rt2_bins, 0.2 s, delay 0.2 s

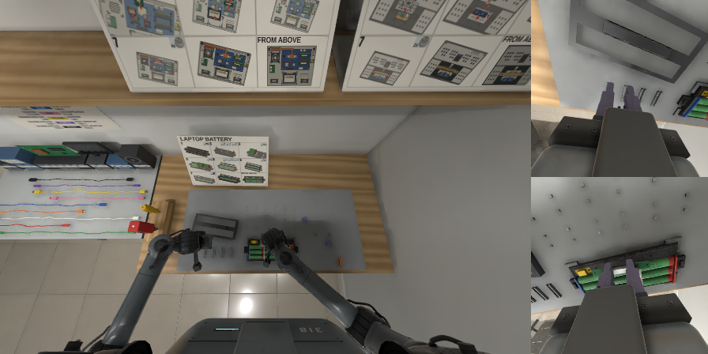R 238 -26 58, 0 0 -100, -6 -100 0, 25. L 227 273 75, 0 0 -100, 1 -100 0, 22. Base. Head 0 69. Camera 216 0 947, 36 0 -93, 0 -100 0

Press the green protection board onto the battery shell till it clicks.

0 128 128 129 128 128 129 255 128 128 128 128 128 128 196 128 128 128 128 128
